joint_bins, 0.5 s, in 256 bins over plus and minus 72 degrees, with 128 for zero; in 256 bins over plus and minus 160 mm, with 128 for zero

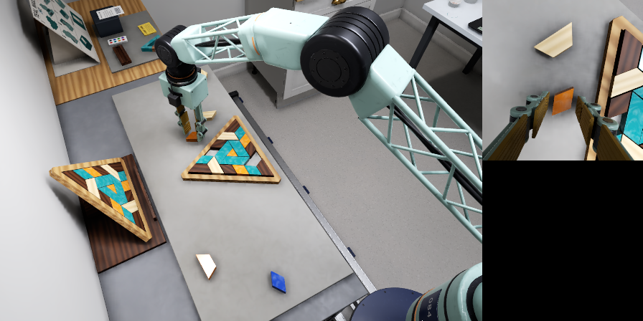R joints 18 56 60 0 64 86, 985 -315 55, 0 0 -100, -97 25 0, 50. Torso joints 72. Base. Camera 582 345 926, 19 -55 -81, -95 -31 -1

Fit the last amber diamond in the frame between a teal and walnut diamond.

128 128 128 128 128 128 32 128 128 128 128
